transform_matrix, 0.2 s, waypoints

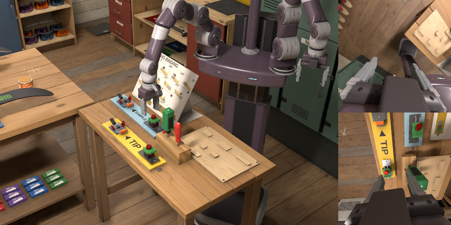R 441 -329 224, 0 0 -100, -91 42 0, 60. L 249 333 429, 0 0 -100, 0 -100 0, 94. Base. Camera 2002 431 1346, -77 -33 -55, -39 92 0
right matrix: -0.424 -0.905 0.000 0.441 -0.905 0.424 0.001 -0.329 -0.001 0.000 -1.000 0.224; gripper: 0.060
left matrix: 1.000 0.000 -0.005 0.249 0.000 -1.000 0.004 0.333 -0.005 -0.004 -1.000 0.429; gripper: 0.094
base: 0.000 0.000 0.000

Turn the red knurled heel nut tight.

right matrix: -0.425 -0.905 -0.003 0.438 -0.905 0.425 0.001 -0.335 0.000 0.003 -1.000 0.238
left matrix: 1.000 0.000 -0.003 0.249 0.000 -1.000 0.004 0.333 -0.003 -0.004 -1.000 0.429
